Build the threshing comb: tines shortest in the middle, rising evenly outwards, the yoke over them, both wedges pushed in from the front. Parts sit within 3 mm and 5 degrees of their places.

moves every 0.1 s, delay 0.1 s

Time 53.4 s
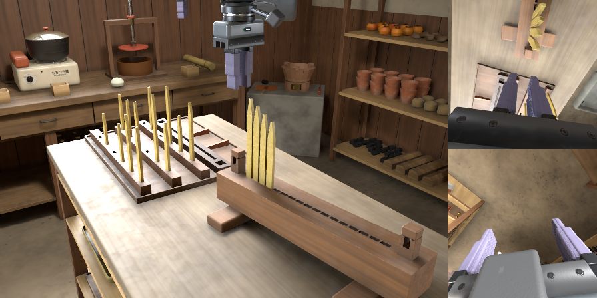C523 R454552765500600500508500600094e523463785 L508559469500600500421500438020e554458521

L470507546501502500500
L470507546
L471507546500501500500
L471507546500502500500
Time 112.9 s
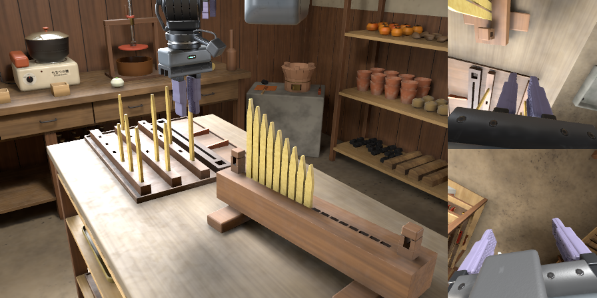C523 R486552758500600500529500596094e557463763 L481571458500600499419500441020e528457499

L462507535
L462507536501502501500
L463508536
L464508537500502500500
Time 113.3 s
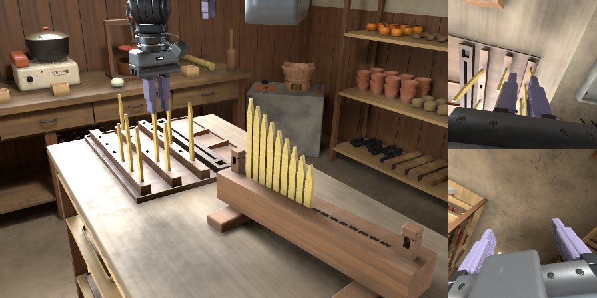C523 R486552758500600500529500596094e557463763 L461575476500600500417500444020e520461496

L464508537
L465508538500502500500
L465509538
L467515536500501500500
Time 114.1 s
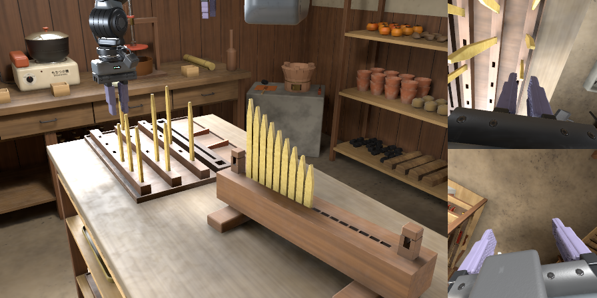C523 R486552758500600500529500596094e557463763 L436587503500600500415500447020e499482491

L499505500
hold
L500500500
hold
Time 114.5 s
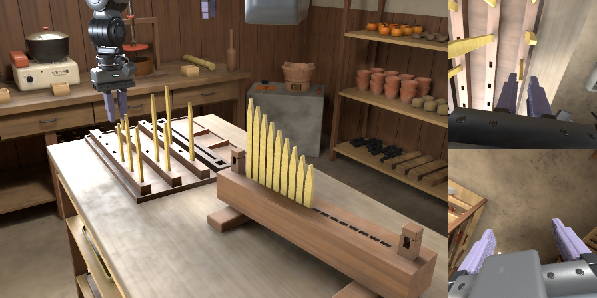C523 R486552758500600500529500596094e557463763 L436590503500600499415500448020e498483491

L500500500
hold
hold
L501514500
L502528501501500501493
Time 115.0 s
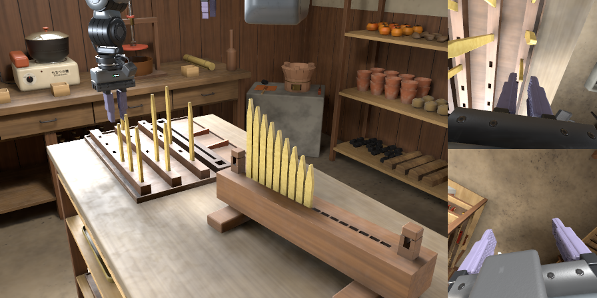C523 R486552757500600500529500596094e557463763 L436592503500600499415500448020e498484490

L502531502
L500524500
L499514500
hold
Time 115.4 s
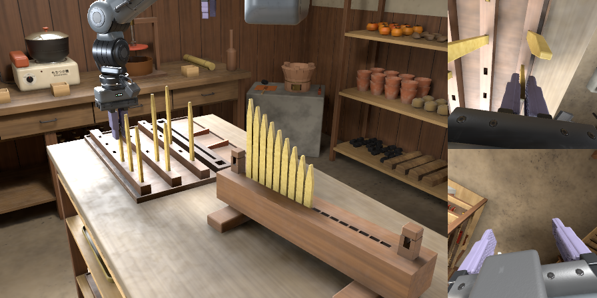C523 R486552758500600500529500596094e557463763 L436603503500600501415500448013e496490490

hold
L500499499500500500487
hold
L500500500
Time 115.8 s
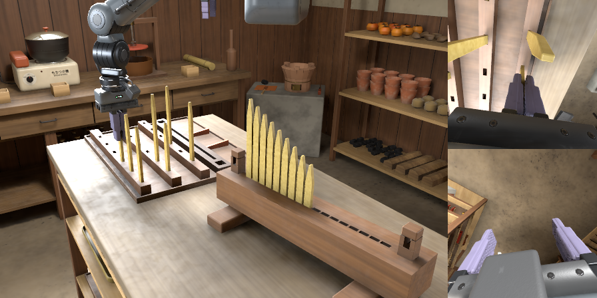C523 R486552758500600500529500596094e557463763 L436602503499600500415500448006e496490490

hold
L500498500
L500488500
L500475500
L500461500
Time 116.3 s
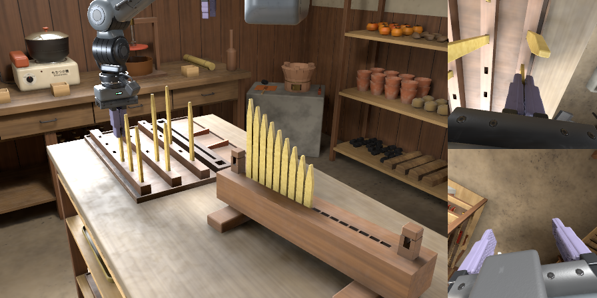C523 R486552758500600500529500596094e557463763 L436595503499600500415500448006e497486490

L502452499
L512451498
L523455495500500499500
L532466486500499499500
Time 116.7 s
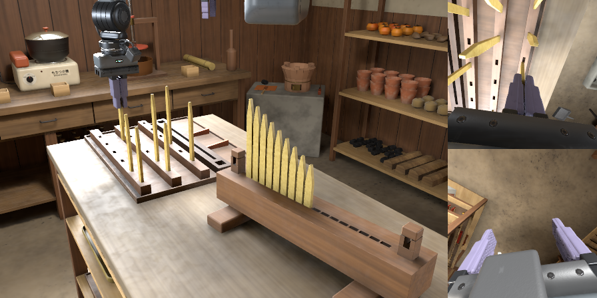C523 R486552758500600500529500596094e557463763 L443574501499600500415499447006e506471493

L538478476
L538489467501498500500
L535496460500498500500
L534500458500498500500
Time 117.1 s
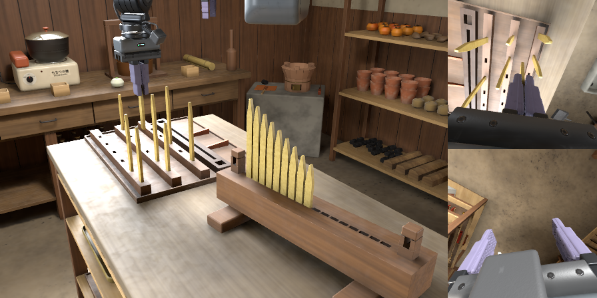C523 R486552758500600500529500596094e557463763 L460570486500600500416500445006e521460497

L536501459
L537501461499499500500
L538501461499498500500
L538501461
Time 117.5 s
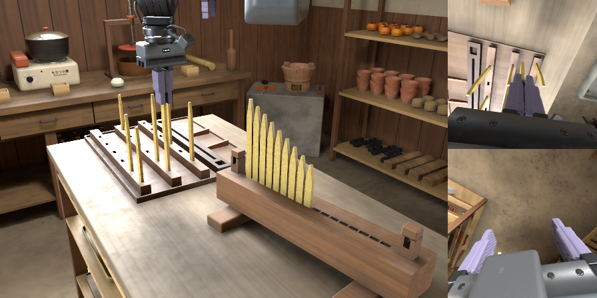C523 R486552758500600500529500596094e557463763 L475570471499600500418500443006e530457499

L538501461500498500500
L538501462
L539501462499499499500
L538501462499498499500
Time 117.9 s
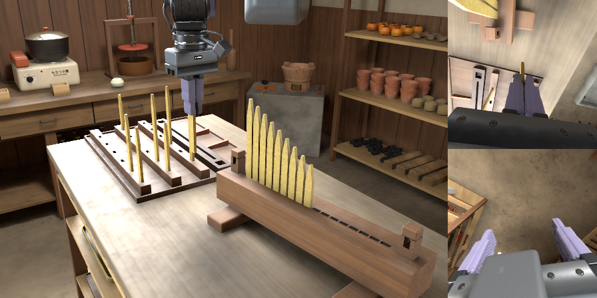C523 R486552758500600500529500596094e557463763 L492571454500600500419500442006e535457500

L538501462500498500500
L538501462500499500500
L538501462500499500500
L538501462499498500500
